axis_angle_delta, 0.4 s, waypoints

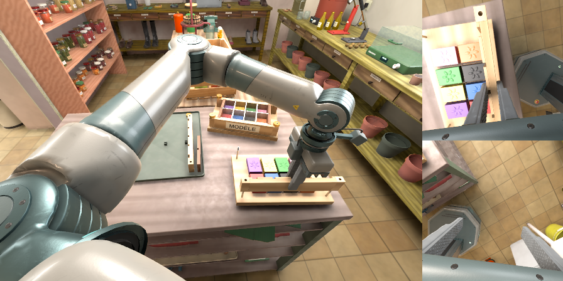R 432 -380 1031, 0 0 -100, 0 -100 0, 128. L 507 20 949, 0 0 -100, -82 -57 0, 19. Base. Head 34 45. Camera 123 44 1426, 58 40 -71, 56 -83 0

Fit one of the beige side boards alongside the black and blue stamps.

right position: 0.0 0.0 0.0; rotation: -0.67 -0.74 0.02 0.1
left position: 0.0 0.0 -0.4; gripper: 0.0
base: 0.0 0.0 0.0
